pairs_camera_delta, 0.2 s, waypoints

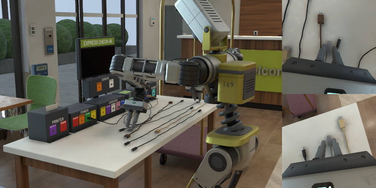R 369 31 2353, 26 76 59, 85 11 -52, 23. L -51 151 1761, -26 93 -24, -85 -10 52, 23. Base. Camera 523, 0 -98 -20

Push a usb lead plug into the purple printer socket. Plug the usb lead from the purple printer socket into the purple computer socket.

R: position x=+0 y=+13 z=+3 rotation rx=-0.1 ry=+0.2 rz=+0.0 | L: position x=+0 y=+12 z=+1 rotation rx=+0.0 ry=-0.5 rz=+0.1 | base forward=+0 left=+0 turn_left=+0.0
